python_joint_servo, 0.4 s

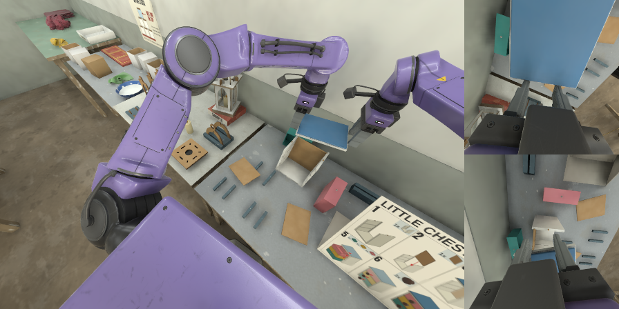R joints 116 13 62 57 89 105 -93, 618 -105 304, 1 -1 -100, -99 -13 -1, 44. L joints 126 9 48 64 -15 -96 -15, 594 83 305, 1 2 -100, -99 -13 -1, 45. Torso joints 743. Base. Camera 111 40 688, 48 32 -81, 55 -83 0
right.servo_j([2.031, 0.226, 1.077, 1.003, 1.559, 1.836, -1.631])
right.gripper.move(0.044)
left.servo_j([2.195, 0.151, 0.846, 1.126, -0.255, -1.674, -0.270])
left.gripper.move(0.045)
torso.move(0.743)
base.move(0.000, 0.000, 0.000)

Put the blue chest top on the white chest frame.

right.servo_j([2.032, 0.230, 1.085, 1.010, 1.566, 1.833, -1.626])
left.servo_j([2.197, 0.151, 0.852, 1.130, -0.252, -1.664, -0.268])
left.gripper.move(0.044)
base.move(-0.004, 0.000, -0.016)
